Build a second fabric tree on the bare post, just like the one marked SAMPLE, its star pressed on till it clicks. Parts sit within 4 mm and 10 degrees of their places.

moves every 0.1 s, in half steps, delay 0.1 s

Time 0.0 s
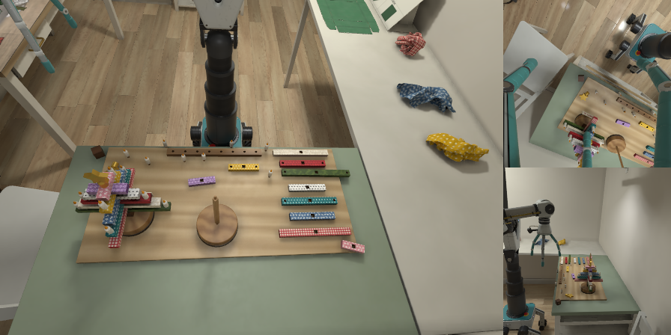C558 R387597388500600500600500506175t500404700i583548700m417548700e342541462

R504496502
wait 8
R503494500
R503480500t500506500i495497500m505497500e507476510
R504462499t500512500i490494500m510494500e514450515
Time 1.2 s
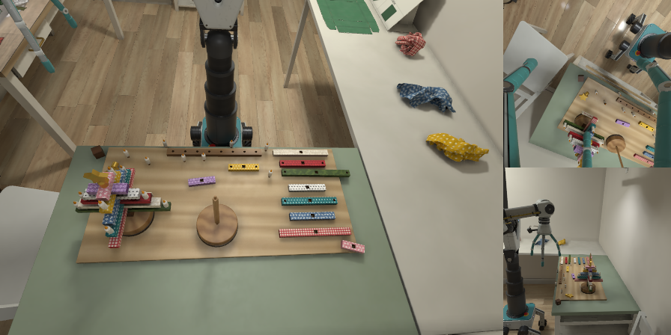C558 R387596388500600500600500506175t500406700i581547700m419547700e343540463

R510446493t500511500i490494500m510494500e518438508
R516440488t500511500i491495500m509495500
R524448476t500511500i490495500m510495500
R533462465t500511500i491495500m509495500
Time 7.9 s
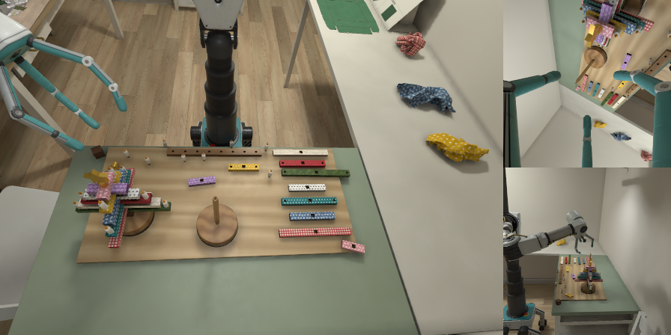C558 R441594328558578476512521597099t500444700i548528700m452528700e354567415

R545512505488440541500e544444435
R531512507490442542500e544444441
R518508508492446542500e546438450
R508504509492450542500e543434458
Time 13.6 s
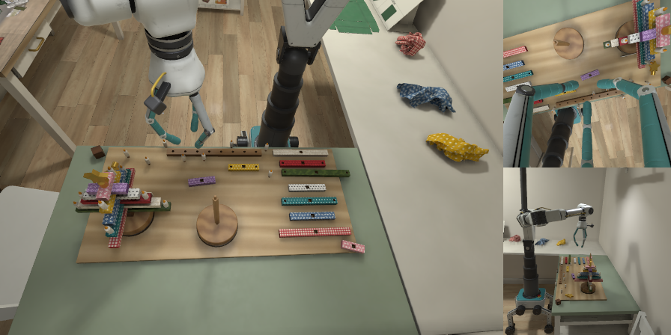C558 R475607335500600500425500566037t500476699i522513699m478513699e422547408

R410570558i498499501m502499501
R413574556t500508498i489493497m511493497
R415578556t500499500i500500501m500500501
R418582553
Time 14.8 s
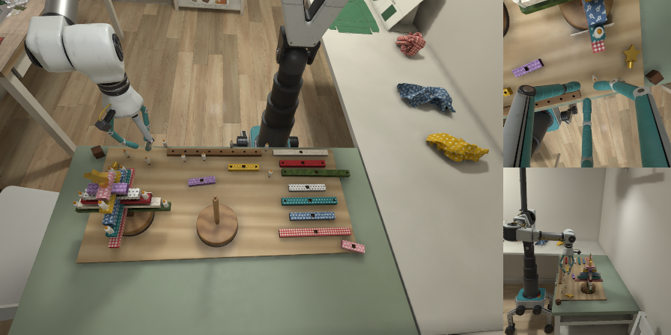C558 R437651357501600501425500566026t500480699i517510700m483510700e411567442

R487574512
R495546507
hold
hold
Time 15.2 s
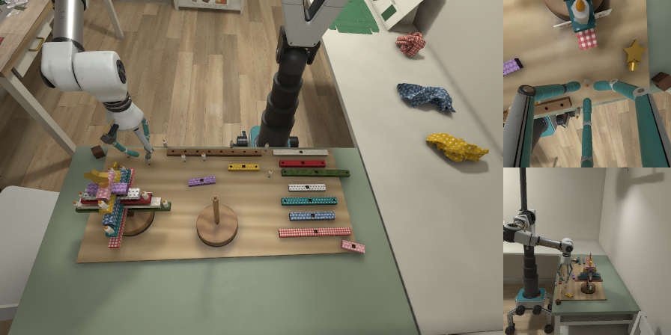C558 R434663359500600501425500566026t500480699i517510700m483510700e411567442

hold
hold
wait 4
R503510500
R504526499
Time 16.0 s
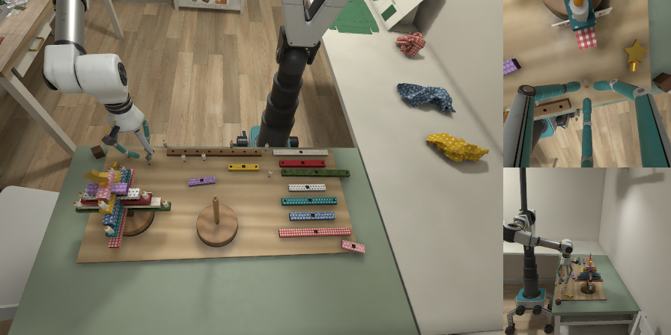C558 R434664359500600500425500566026t500480699i517510700m483510700e411567442

R506538500
R504542502
R503536503
R501528501
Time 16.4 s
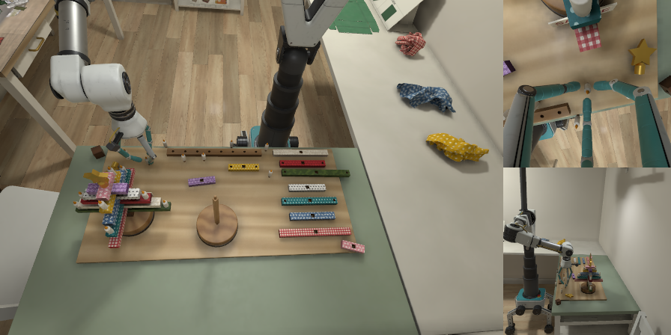C558 R434671359500600501425500566026t500480699i517510700m483510700e411567439

R501516501
hold
hold
hold
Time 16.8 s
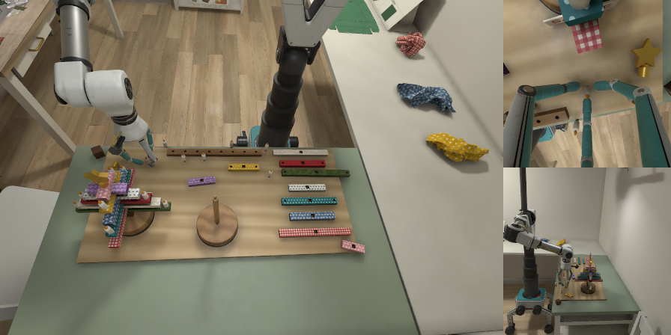C558 R434673359500600500425500566026t500480699i517510700m483510700e411567438

Rt500502501i497498500m503498500
Rt500508501i495497500m505497500
Rt500505500i495497500m505497500
Rt500506500i495497500m505497500
Rt500505498i494497498m506497498
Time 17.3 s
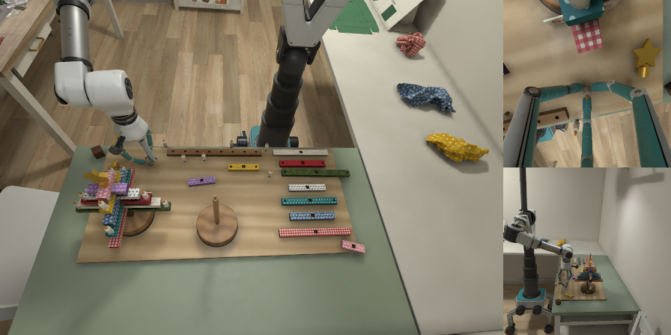C558 R434673359500600500425500566014t500487700i511507700m489507700e411567438

Rt500502500i498499500m502499500
Rt500503499i495497498m505497498
Rt500507497i490494496m510494496
R504494502t500511496i486491494m514492494
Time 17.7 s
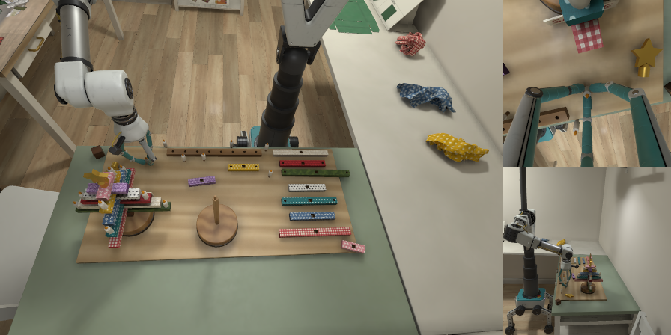C558 R434673359500600500425500566009t500489700i509505700m491505700e411567438

R516484499i486492494
R534472493m514492494
R570466485500504500500
R604466475500506500500
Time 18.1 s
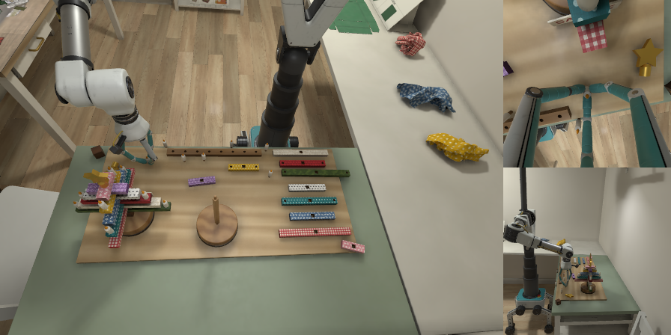C558 R437671358500600500425500566007t500490699i509505699m491505699e411567437

R636470465500508500500
R653476460500508500500e524478393
R663478459500508500500e535472378
R666480459500508500500
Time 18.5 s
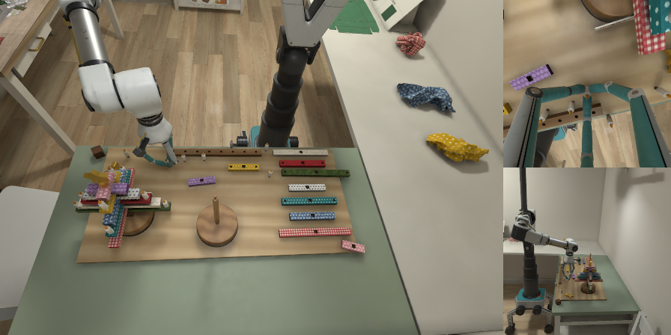C558 R458667352500600500428500569007t500490699i509505699m491505699e415564421

R669482459500510500500
R667486458500510500500
R669488459499510499500e581482366
R669490459499508499500e592488372
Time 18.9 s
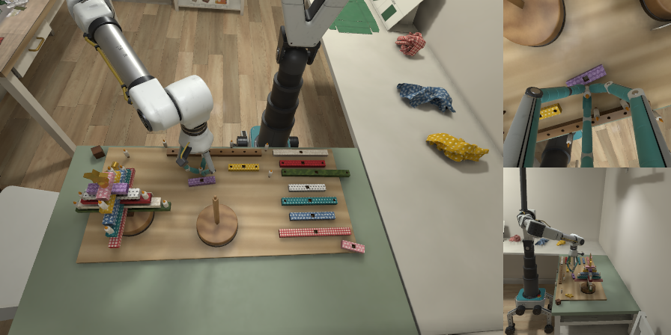C558 R485664345499600500431499573007t500490699i509505699m491505699e426560398

R669492459499508499500e597488378
R667496458499508499500
R667500458499510499500
R667502458499510499500
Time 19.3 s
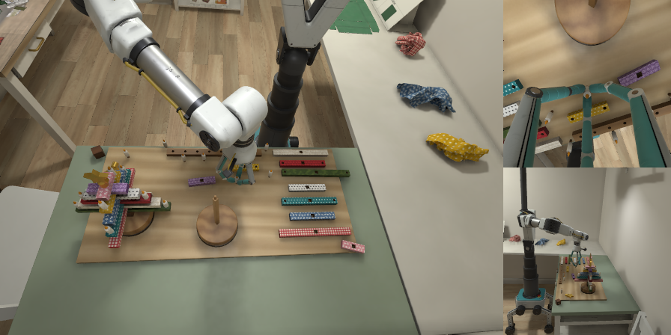C558 R512664338500600500435500576007t500490699i509505699m491505699e444558378

R657508462500508500500
R643512467499508499500
R610520475
R577524484499504499500
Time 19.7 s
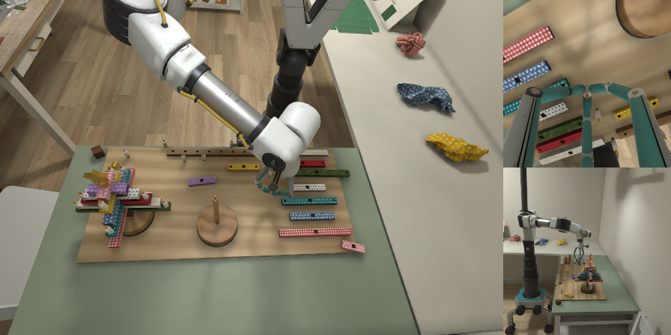C558 R537665331499600500439499579007t500490699i509505699m491505699e464561365

R543520493
hold
hold
R501498501499500499500
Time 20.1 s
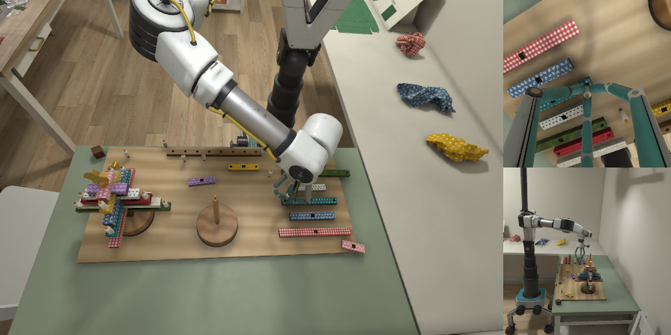C558 R544668330500600500440500580007t500490699i509505699m491505699e469563362

hold
R501498501
R501500501
R499504501
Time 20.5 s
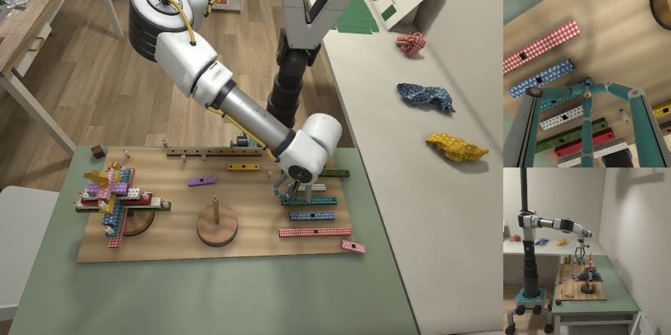C558 R545668330500600500440500580007t500490699i509505699m491505699e468563362

R499508501
R499510501
R500512500
R501512501i486491494
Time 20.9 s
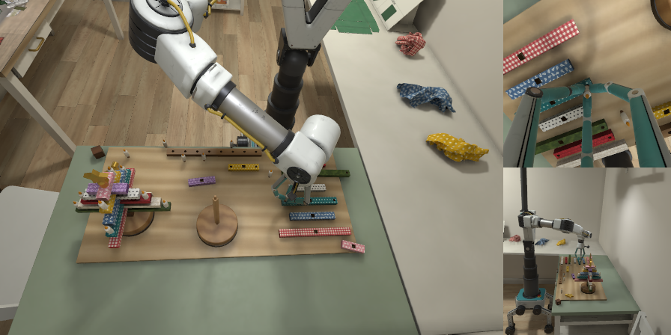C558 R544670330500600500440500580007t500490699i509505699m491505699e468564362

R501512501
R503512503
R503510503
hold
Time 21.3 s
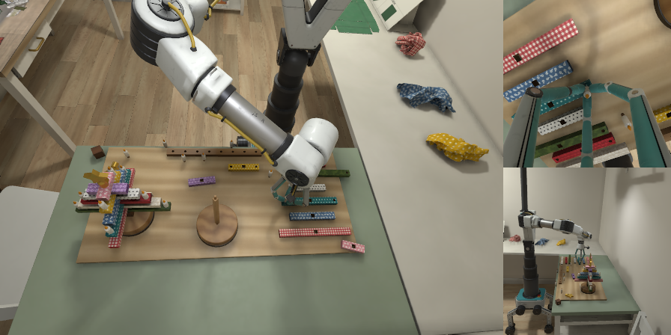C558 R544672329500600500440500580007t500490699i509505699m491505699e469566362

hold
hold
hold
Rt500505498i493495497m507496497
R501498501t500499500i500500501m500500501
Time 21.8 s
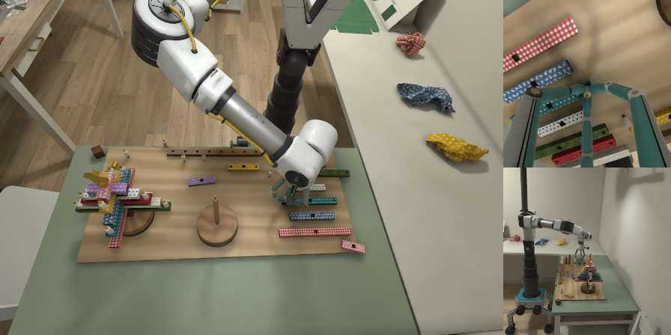C558 R544673330500600500440500580008t500490699i509505699m491505699e469566362

Ri501500500m499500500
Rt500499500i501501500m499501500
Rt500498500i501501499m498501499
Rt500497500i502501500
